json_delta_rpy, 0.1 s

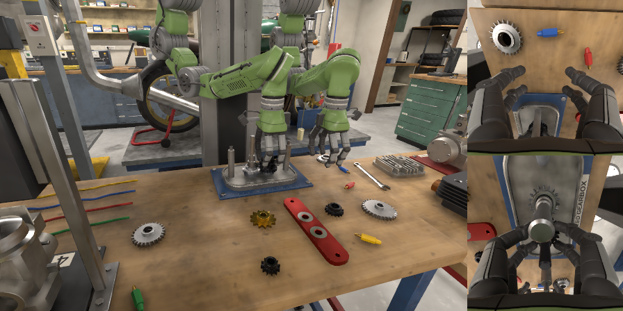R 368 1 64, 0 0 -100, -100 1 0, 28, tips 19 -22 146, 18 22 147, -18 22 146, -18 -22 146. L 384 179 58, 0 0 -100, 100 0 0, 63, tips 18 39 147, 18 -39 147, -18 -39 147, -18 39 147. Base. Camera 927 -246 363, -87 22 -43, 25 97 0

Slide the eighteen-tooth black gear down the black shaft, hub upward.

{"right": {"grip": 0.26, "thumb": {"thumb_x": 0.1, "thumb_y": -1.8, "thumb_z": 0.1}, "index": {"index_x": 0.0, "index_y": 2.0, "index_z": 0.1}, "middle": {"middle_x": 0.0, "middle_y": 1.7, "middle_z": 0.1}, "ring": {"ring_x": 0.0, "ring_y": -1.8, "ring_z": 0.1}}}
